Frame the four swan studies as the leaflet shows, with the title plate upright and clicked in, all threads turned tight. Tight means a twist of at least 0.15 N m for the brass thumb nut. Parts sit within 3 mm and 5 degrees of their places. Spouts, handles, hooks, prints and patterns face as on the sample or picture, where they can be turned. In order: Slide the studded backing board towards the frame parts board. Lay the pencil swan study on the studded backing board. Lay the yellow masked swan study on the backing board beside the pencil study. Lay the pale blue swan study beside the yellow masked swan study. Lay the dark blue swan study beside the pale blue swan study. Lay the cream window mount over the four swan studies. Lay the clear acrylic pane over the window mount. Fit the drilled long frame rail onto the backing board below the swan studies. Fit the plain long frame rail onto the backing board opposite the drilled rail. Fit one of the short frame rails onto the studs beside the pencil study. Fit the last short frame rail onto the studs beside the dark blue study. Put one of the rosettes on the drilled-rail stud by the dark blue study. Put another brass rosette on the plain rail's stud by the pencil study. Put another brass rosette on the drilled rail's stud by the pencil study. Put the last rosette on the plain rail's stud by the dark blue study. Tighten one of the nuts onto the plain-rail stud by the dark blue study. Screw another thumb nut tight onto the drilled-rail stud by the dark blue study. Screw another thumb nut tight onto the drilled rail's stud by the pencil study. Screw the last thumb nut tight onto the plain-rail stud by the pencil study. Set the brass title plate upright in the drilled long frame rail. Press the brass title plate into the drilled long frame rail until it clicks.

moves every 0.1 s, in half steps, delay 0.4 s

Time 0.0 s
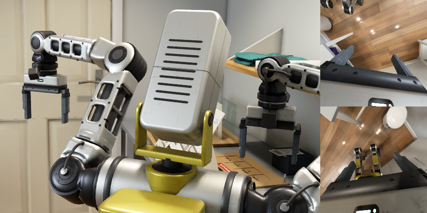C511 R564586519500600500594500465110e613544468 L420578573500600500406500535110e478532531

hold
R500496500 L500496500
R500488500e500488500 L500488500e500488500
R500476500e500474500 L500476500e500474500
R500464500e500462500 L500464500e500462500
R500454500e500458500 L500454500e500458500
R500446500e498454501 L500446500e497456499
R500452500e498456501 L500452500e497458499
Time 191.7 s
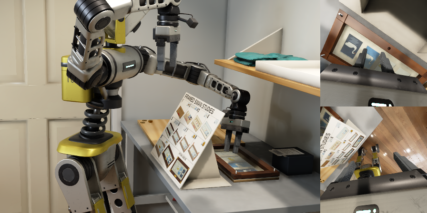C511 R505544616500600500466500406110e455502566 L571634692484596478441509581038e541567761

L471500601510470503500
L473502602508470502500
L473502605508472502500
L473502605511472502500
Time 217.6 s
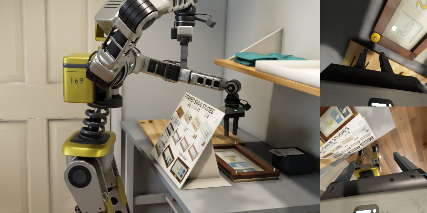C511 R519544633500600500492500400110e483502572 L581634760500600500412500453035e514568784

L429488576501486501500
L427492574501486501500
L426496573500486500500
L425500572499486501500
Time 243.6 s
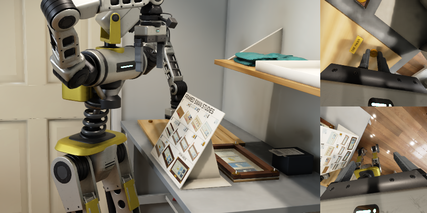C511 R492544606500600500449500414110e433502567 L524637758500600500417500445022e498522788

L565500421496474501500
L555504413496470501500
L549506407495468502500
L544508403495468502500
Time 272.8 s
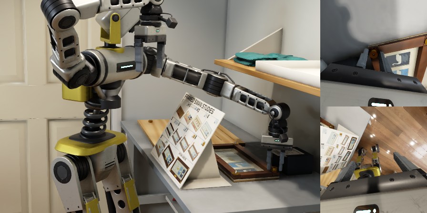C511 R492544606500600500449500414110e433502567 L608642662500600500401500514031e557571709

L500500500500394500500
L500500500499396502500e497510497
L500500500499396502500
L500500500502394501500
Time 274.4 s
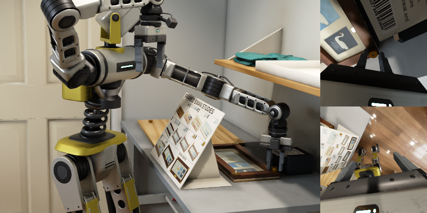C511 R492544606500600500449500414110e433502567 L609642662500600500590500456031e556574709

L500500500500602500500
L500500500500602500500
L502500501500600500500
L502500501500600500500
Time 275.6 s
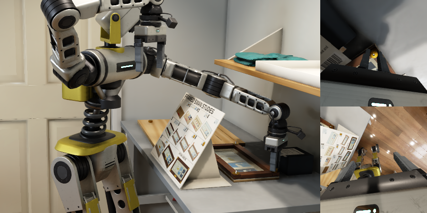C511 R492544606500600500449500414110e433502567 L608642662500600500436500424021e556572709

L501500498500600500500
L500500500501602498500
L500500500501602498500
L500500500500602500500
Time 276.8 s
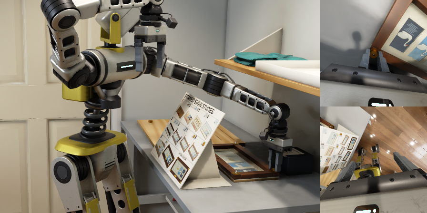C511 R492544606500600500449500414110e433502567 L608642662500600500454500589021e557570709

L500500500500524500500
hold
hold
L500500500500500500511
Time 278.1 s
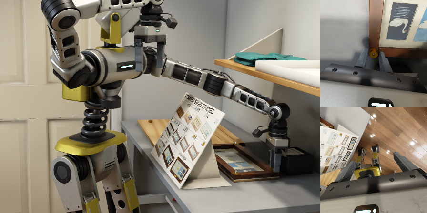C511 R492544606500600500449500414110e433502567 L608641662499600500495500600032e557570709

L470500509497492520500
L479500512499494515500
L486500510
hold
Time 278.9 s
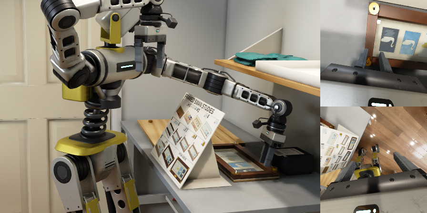C511 R492544606500600500449500414110e433502567 L598637663477597497486500599032e557569711

B500500517
B500500535
L500500504 B500500550
R503500503 B500500560
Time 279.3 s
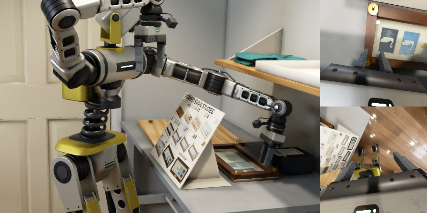C511 R492544606500600500449500414110e433502567 L598637663476597497486500599032e557569711

B500500563
L499500502 B500500560
B500500551
B500500538
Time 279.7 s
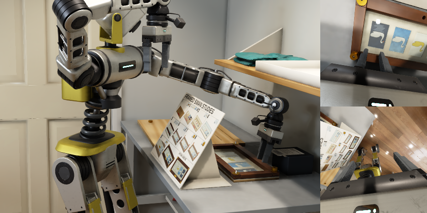C511 R498544610500600500457500410110e443502566 L599637677477597495477500597032e554569721

R499500497 L501500496 B500500520
hold
R498500496 L501498496
hold
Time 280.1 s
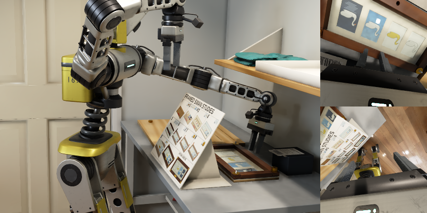C511 R510544621500600500474500404110e463502567 L597637705478597490460500592032e545569740

L500500500
hold
hold
L482498511498498506500
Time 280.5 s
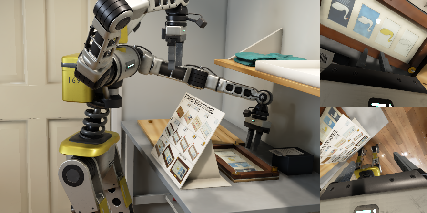C511 R512544623500600500477500403110e467502568 L596637710478597490457500590032e542569743

L464498525497494510500
L451500553499490512500
L444500573500486510500
L441500586501486506500
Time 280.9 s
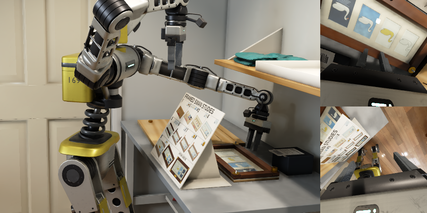C511 R512544623500600500477500403110e467502568 L595637710478597489457500590032e543569743

L443500590503486502500
L446500592504484501500
L449502592506484499500
L448502593507484498500
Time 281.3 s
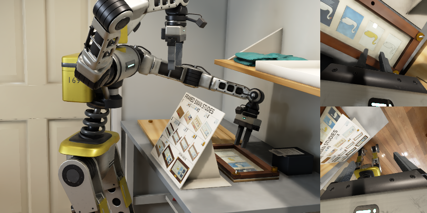C511 R512544623500600500477500403110e467502567 L584637722472595487449497586032e538570758

L446500592505484496500
L446500592505482496500
L448502591508480496500
L448502591508478496500
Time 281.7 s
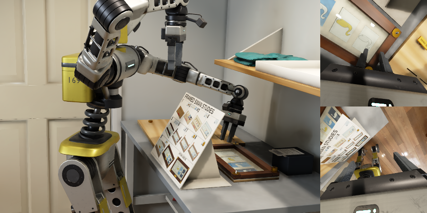C511 R512544623500600500477500403110e467502567 L573637742474596487440494580032e526568778

L448500591508478496500
L445498591508478496500
L443500590506476495500
L443500590506474495500
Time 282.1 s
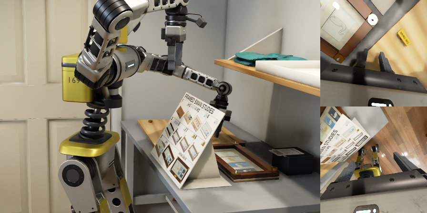C511 R512544623500600500477500403110e467502567 L561637762479597489429493570032e511562792

L442500589508474496500
L441498586508474496500
L443498587506472495500
L440498587505470496500
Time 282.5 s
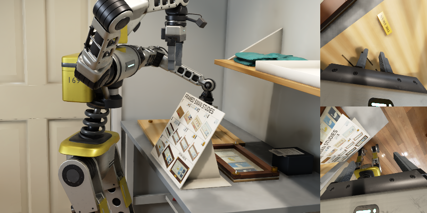C511 R512544623500600500477500403110e467502567 L549637782485598490417493555032e496553800

L437498588505470496500e453472503
L437498585505470496500
L438498583505468496500
L435498584505468496500
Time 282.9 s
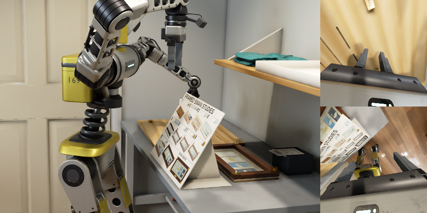C511 R512544623500600500477500403110e467502567 L536637801490599493407493537032e483543803

L435498584505466496500
L434496583505466496500
L434496583505466496500
L433496580504464498500
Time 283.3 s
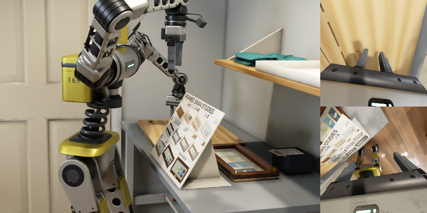C511 R512544623500600500477500403110e467502567 L522636819494600495401495513032e474537803

L433498577504464498500
L438498571504466498500
L446496562504470498500
L458498546503478500500e489518502
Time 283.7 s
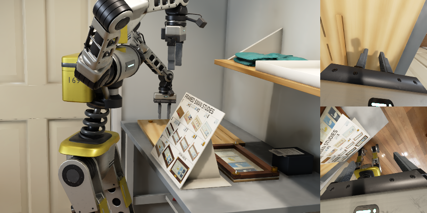C511 R512544623500600500477500403110e467502567 L508636838498600497401498487032e468534802

L472500531502486501500
L486500515500492500500
hold
L500500500
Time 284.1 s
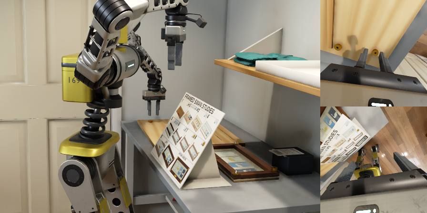C511 R512544623500600500477500403110e467502567 L495635852500600500407500464032e466536803

hold
hold
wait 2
L501508496500504500500
L502518494500510500500
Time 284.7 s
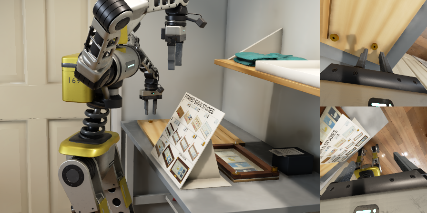C511 R512544623500600500477500403110e467502568 L492635855500600500409500459032e465539803

L503530492500512500500
L502534494500512500500
L501530496500508500500
L500522500
L500512500
hold
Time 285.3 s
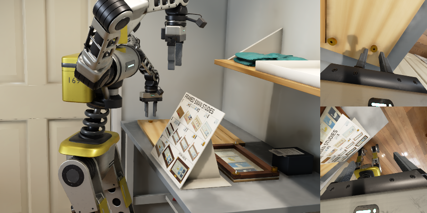C511 R512544623500600500477500403110e467502568 L493639854500600500407500464032e465540803

hold
L500500500502500501480
hold
hold
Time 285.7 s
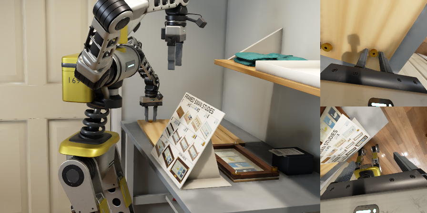C511 R512544623500600500477500403110e467502568 L493644853500600500405500468032e467543804

hold
hold
hold
L500478500
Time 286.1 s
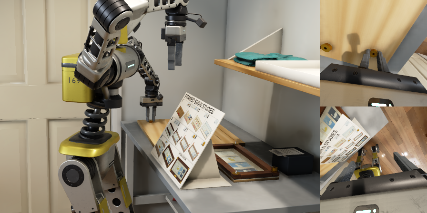C511 R512544623500600500477500403110e467502568 L493644853499600500405499468021e467543804

L501458498498500499500
L513456492496502499500
L535468483491506498500
L561484468486508499500
L581498455481510498500
L587502443480512500500
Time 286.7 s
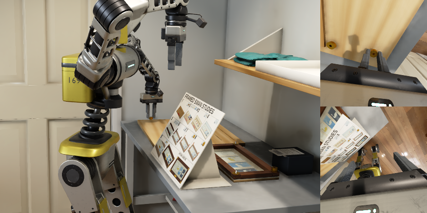C511 R512544623500600500477500403110e467502568 L493638853500600500405500468021e465540803

L586502434480512500500
L581502428482510501500
L576502422483508502500
L570500415485508504500
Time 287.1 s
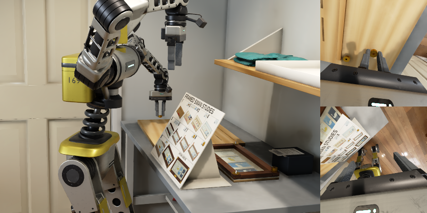C511 R512544623500600500477500403110e467502568 L507635845500599488403497474021e470540804

L564500413486508502500
L560500410488506503500
L556498407490504503500
L552498407492504504500
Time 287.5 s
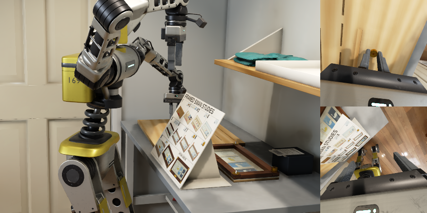C511 R512544623500600500477500403110e467502568 L525636829497597475402493482021e478544804

L549500404492504504500
L546500402492504504500
L541498401493504502500
L538498401495502504500
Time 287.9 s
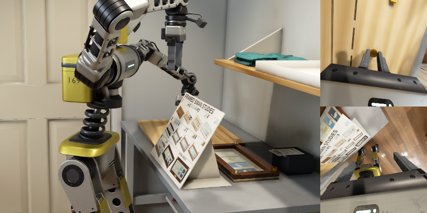C511 R512544623500600500477500403110e467502568 L537635809494594468401489487021e483546803

L537498400496502505500
L535498399496502505500
L534498398498500503500
L529498397498500503500
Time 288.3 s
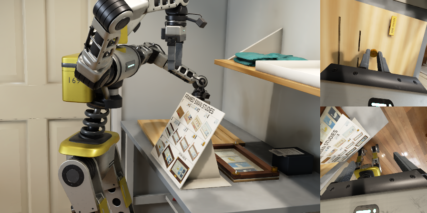C511 R512544623500600500477500403110e467502568 L547635788490592463401486491021e489549802

L526498397499500504500e550518480
L526498397499500504500e553514475
L526498397500500503500
L522500397502500504500
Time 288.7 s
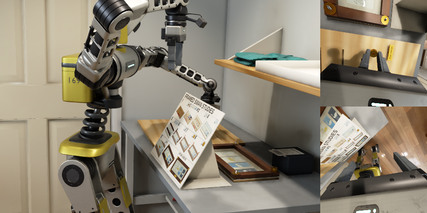C511 R512544623500600500477500403110e467502568 L554635766486591462402482492021e497553800

L520500396503500502500
L520498396503500502500
L519498397503500502500
L516498398506500502500
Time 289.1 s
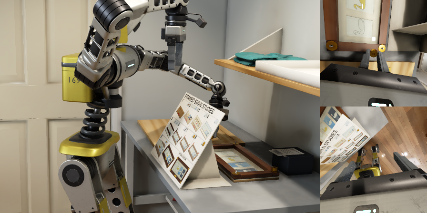C511 R512544623500600500477500403110e467502567 L560635743483591462403479492021e508557795

L515498396506498502500
L515498396507498500500e556508435
L515500396508498499500e558502426
L513500395508498499500
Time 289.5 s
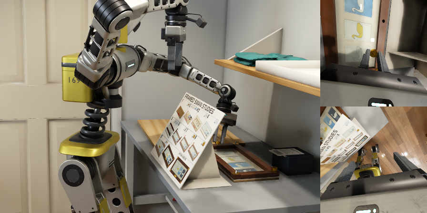C511 R512544623500600500477500403110e467502567 L564635721481592465403477491021e520562785

L512500397510498497500
L509500397511498496500
L509498397515498494500
L508500399519498492500
